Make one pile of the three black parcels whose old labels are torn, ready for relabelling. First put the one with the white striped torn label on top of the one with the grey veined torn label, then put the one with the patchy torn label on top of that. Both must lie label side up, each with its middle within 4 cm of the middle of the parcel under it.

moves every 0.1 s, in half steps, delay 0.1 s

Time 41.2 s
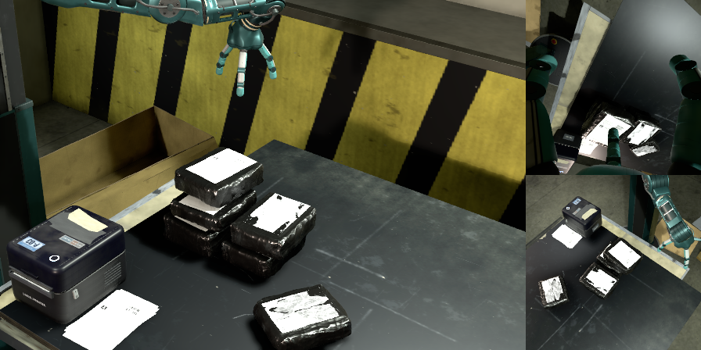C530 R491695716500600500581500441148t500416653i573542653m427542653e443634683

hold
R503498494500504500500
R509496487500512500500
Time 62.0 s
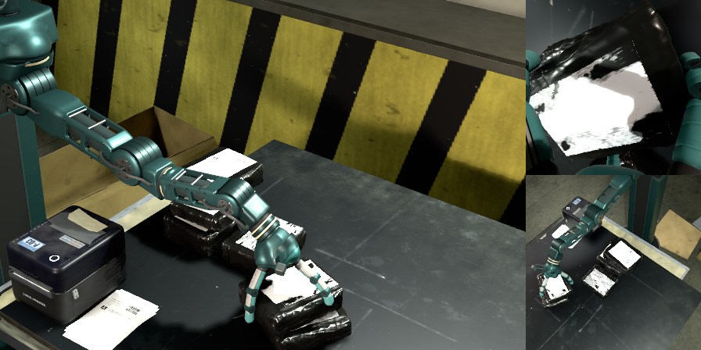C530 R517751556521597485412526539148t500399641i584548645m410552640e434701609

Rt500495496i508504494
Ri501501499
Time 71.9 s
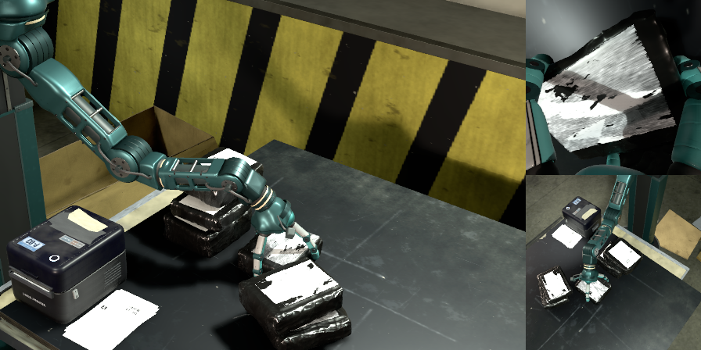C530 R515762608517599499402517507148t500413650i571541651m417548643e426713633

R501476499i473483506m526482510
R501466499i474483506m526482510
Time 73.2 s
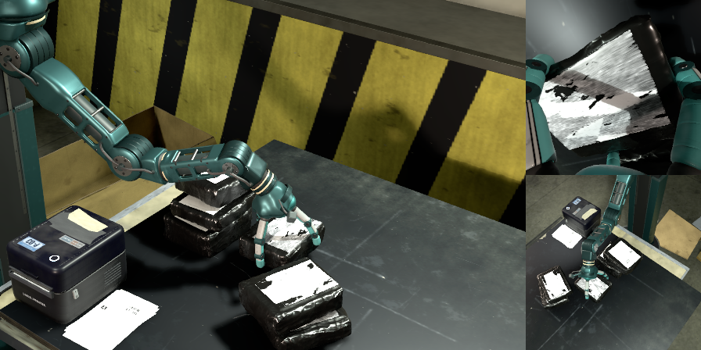C530 R515749608517599499402517507148t500414651i568539653m417548644e428711633

R500420497t498528506i481486504m524477510
R499420480t498528506i482487504m524477510
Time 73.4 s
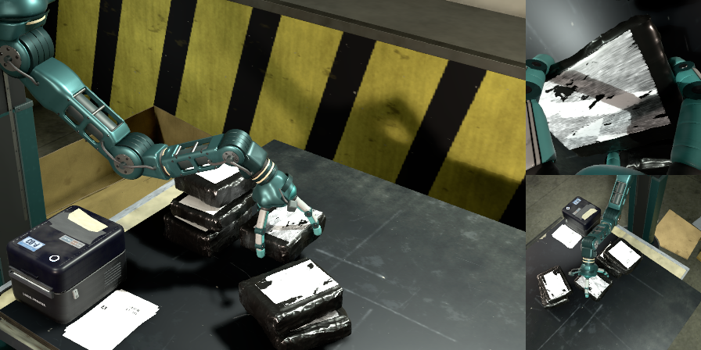C530 R515742609517599498402517507148t500414651i568539653m417548644e430709632

R500436450499508499500t498528506i482487504m524477510
R499456422497516497500t498528506i483487504m525476510
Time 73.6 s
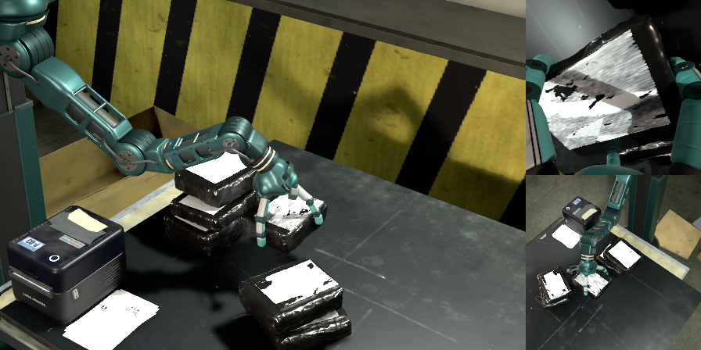C530 R515734606517598498402517507148t500414651i568539653m417548644e431706630

R498478405498522496500t498528506i483487504m525476510
R498490400498524496500t498528506i484487504m524476510
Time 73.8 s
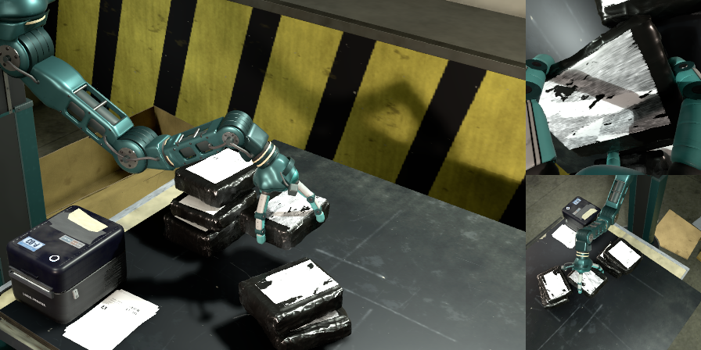C530 R515731598518598496403518514148t500414651i568539653m417548644e432702625

R498498400496524496500t498528506i484488504m524475510
R499496398496524496500t498528506i485488504m525475510
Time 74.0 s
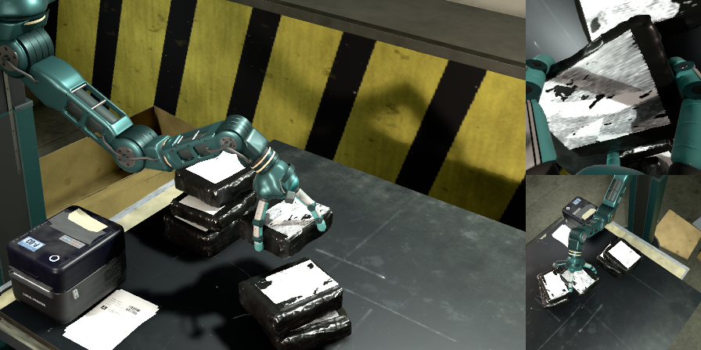C530 R515730587519598494404519522148t500414651i568539653m417548644e432699621

R499496398496522496500t498528506i485488504m525475510
R499496401496520496500t498528506i485488504m525475510
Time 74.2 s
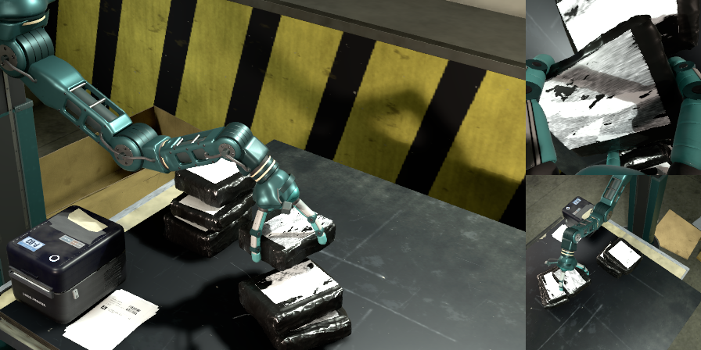C530 R515730577519598491407521530148t500414651i568540653m417548644e432694617

R500498412496518496500t498528505i486488503m524474509
R499502425496514496500t498528505i486489503m525474509
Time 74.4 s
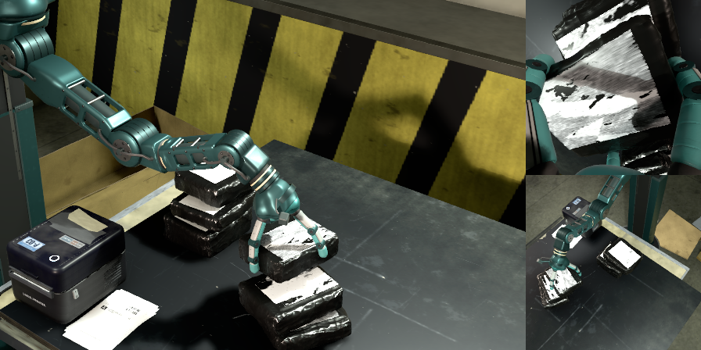C530 R515730567519597489409522536148t500414651i568540653m417548644e433689613

R498512449t498528505i487489503m524474509
R499520472t498527506i487489504m523474510
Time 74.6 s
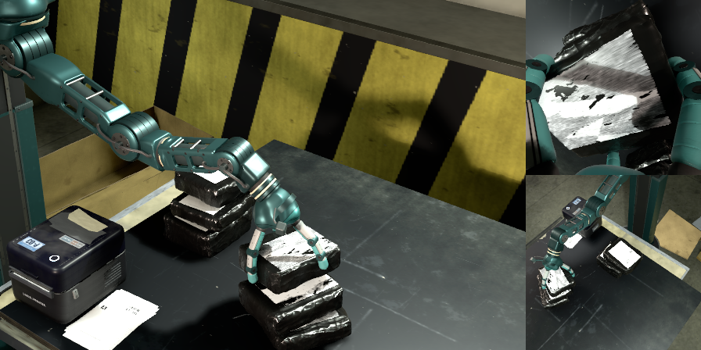C530 R515731559520597486411523540148t500414651i569540653m417548644e433684610

R501520487499502499500t498527506i488489504m523474510
R501516496t498528506i488489504m524473510
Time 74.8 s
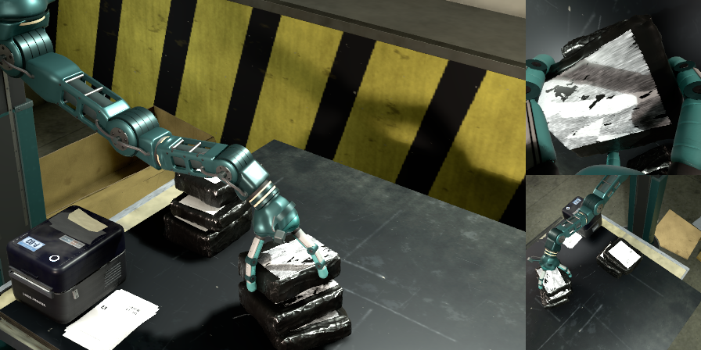C530 R515734557520597486411524540148t500414651i569540653m417548644e433682609

R501508501t498528505i489490503m524473509
Rt497528506i489490503m524473510
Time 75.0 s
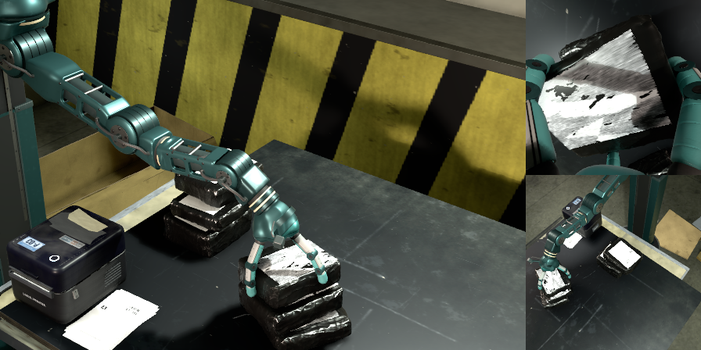C530 R515735557520597486412524540148t500414651i569540653m417548644e433681609

Rt497528506i489490503m523473510
Rt497528506i490490503m523473510
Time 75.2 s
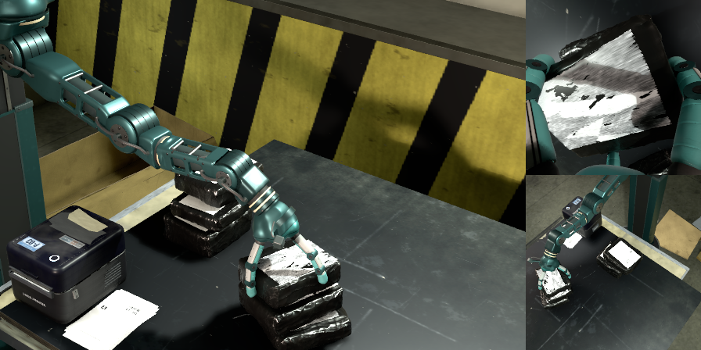C530 R515735557520597486412524540148t500414651i569540653m417548644e433681609

R501504501t498520506i493493503m520484509
Rt499507502i497498501m506493504
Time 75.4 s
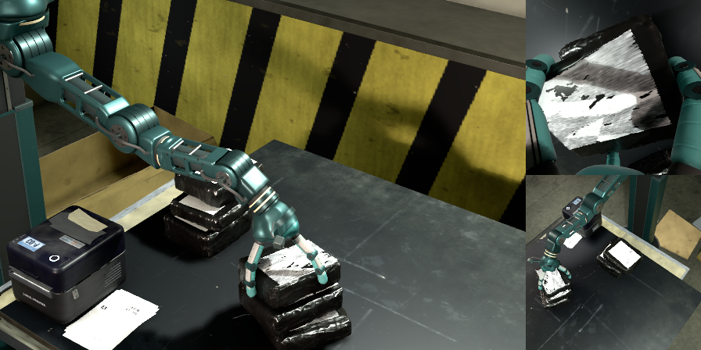C530 R515735557520597486412524540148t500414651i569540653m417548644e434681609

R501502499t500499500i501500500m499500500
R501500499t500499500m499501499
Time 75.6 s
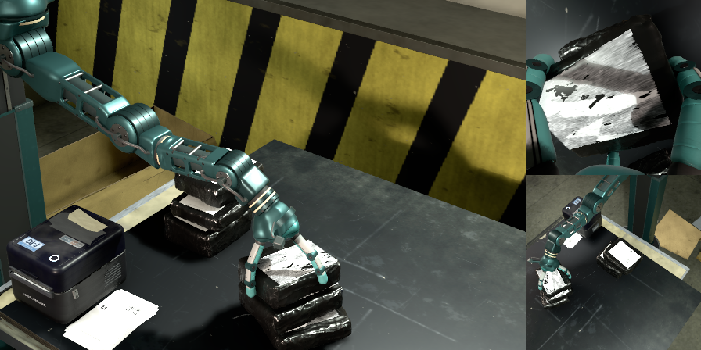C530 R515735557520597486412524540148t500413651i569540653m416548643e434681609

R501498499t500499500i502501501m499501500
R501496501t500498499i502501500m498501499
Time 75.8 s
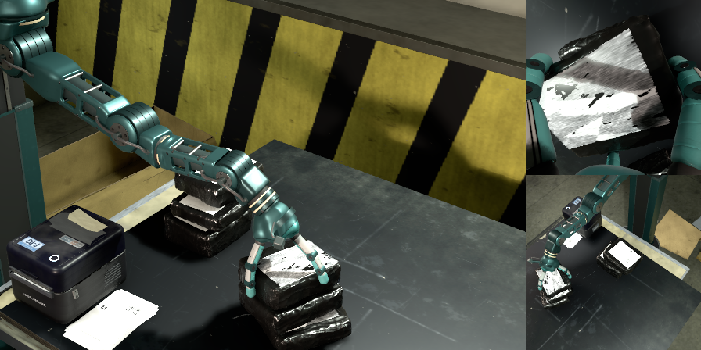C530 R515735557520597486412524540148t500412650i570540653m415549643e433681609

R500492500t500494496i506504497m494503497
R499480501t500488491i514508490m493504496
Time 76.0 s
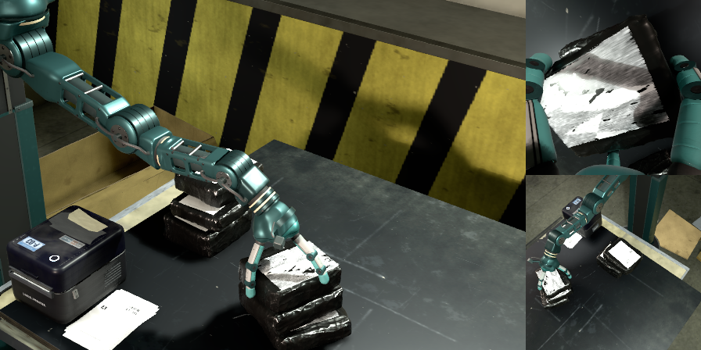C530 R515735557520597486412524540148t500411650i572541653m414550642e433681609

R496466502t500484488i519511487m493504496
R494450503t500486488i518510487
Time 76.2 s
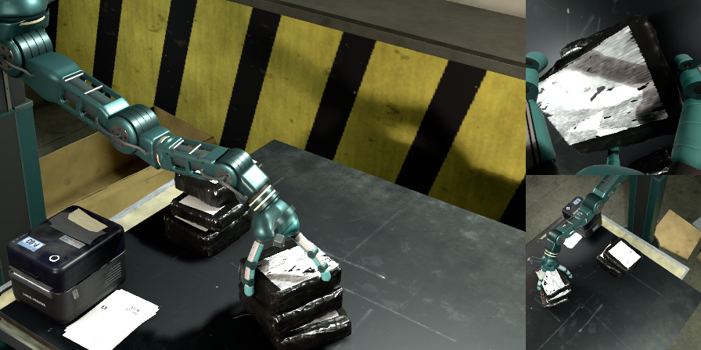C530 R515732557520597486412524540148t500403644i580546648m409552640e433683610

R493442504500498500500t500492493
R488434508500494500500m499501499
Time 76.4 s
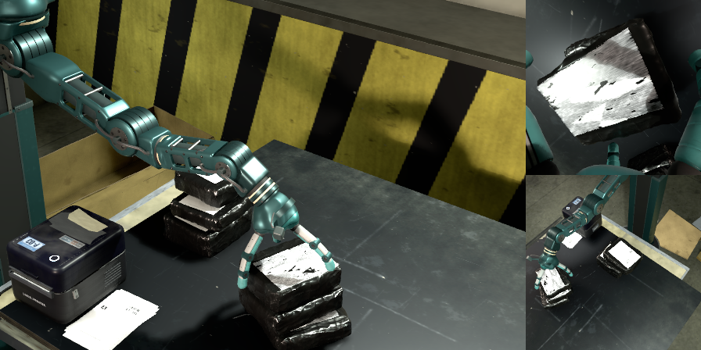C530 R515727557520597485412525540148t500393636i591553640m407554638e433684610

R482426511500492500500
R479422513501490501500
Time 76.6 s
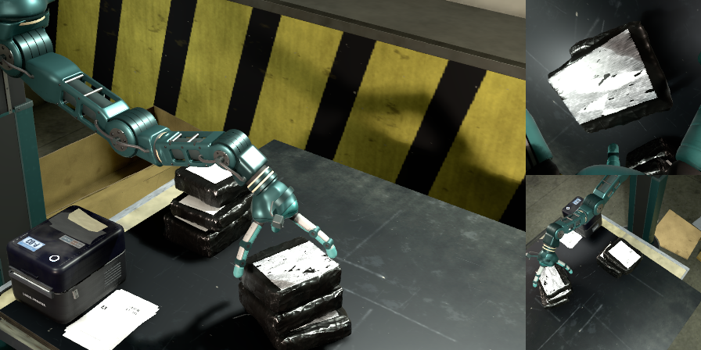C530 R513720558521597486411525538148t500392635i592553639m406554638e432685609

R479422513501490501500
R483438509500492500500
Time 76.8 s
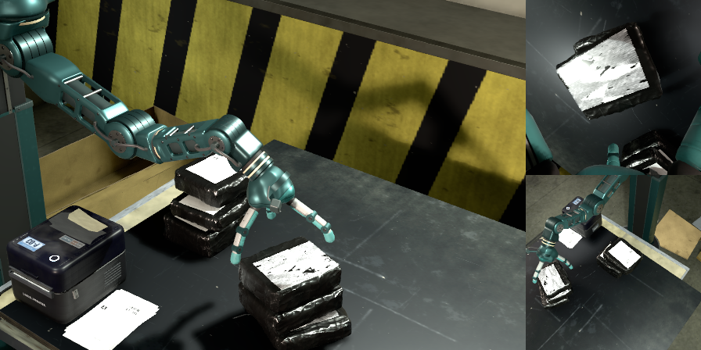C530 R511712560521597487410525535148t500392635i592553639m406554638e432684609

R488458508
R494480503501498501500
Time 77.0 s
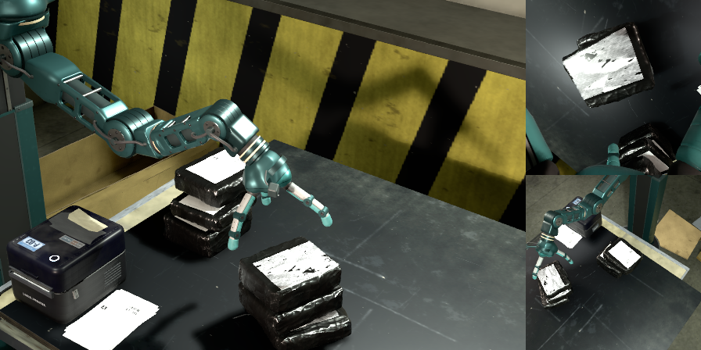C530 R509706561522597487409525532148t500392635i592553639m406554638e432683608

R499492501
hold
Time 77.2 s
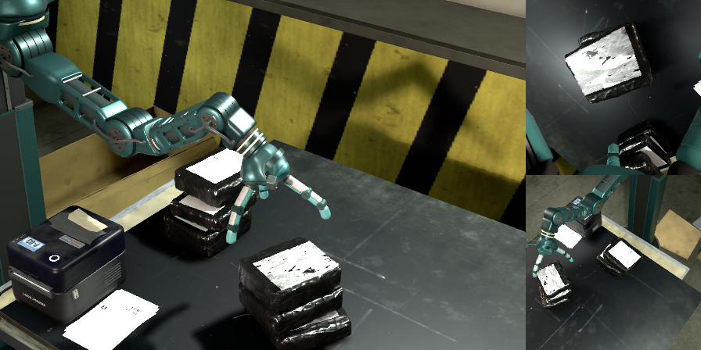C530 R509704561522597487408524532148t500392635i592553639m406554638e432682608

hold
hold
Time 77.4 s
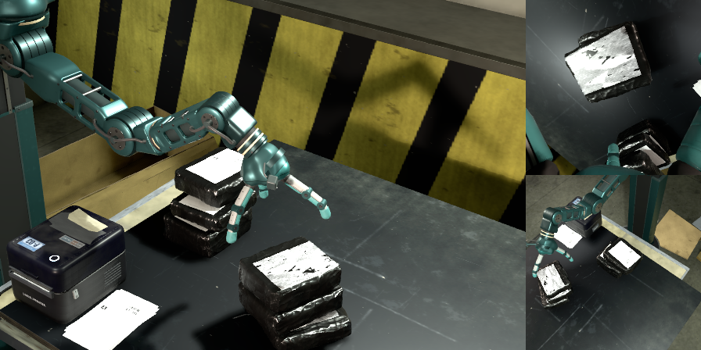C530 R509705561521597488408524532148t500392635i592553639m406554638e432682608

hold
hold
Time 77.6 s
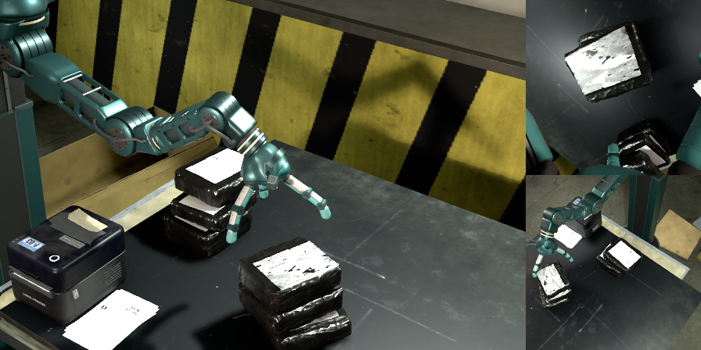C530 R509704561521597488408524532148t500392635i592553639m406554638e432682608

hold
hold
